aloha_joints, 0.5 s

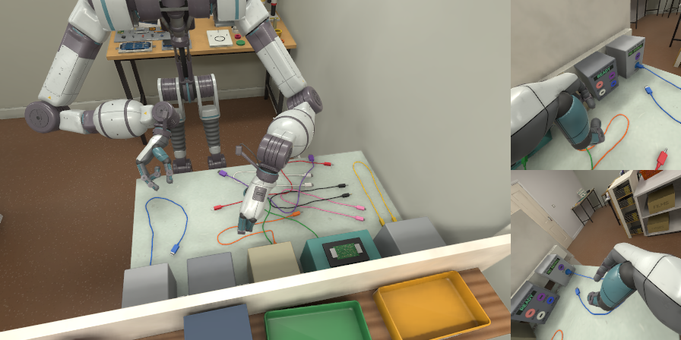R joints 35 43 -70 135 -28 -102 169, 506 -123 129, 82 32 -47, 26 -95 -19, 15, tips 21 33 153, 23 83 155, 9 54 92. L joints 46 33 -32 103 47 -74 21, 704 123 130, -12 -21 -97, -94 34 4, 14, tips 24 -34 133, 26 -83 135, 9 -55 92. Torso joints 536. Base. Camera 1180 28 943, -63 17 -76, 21 98 4
[0.799, 0.579, -0.558, 1.796, 0.820, -1.287, 0.373, 0.12, 0.024, -0.034, 0.133, 0.026, -0.083, 0.135, 0.009, -0.055, 0.092, 0.609, 0.748, -1.230, 2.356, -0.495, -1.784, 2.943, 0.13, 0.021, 0.033, 0.153, 0.023, 0.083, 0.155, 0.009, 0.054, 0.092, 0.536, 0.000, 0.000, 0.000]

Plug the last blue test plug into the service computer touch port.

[0.855, 0.555, -0.610, 1.743, 0.921, -1.281, 0.178, 0.12, 0.024, -0.034, 0.133, 0.025, -0.083, 0.135, 0.009, -0.054, 0.092, 0.609, 0.749, -1.230, 2.357, -0.495, -1.784, 2.944, 0.13, 0.021, 0.033, 0.153, 0.023, 0.083, 0.155, 0.009, 0.054, 0.093, 0.536, 0.000, 0.000, 0.000]
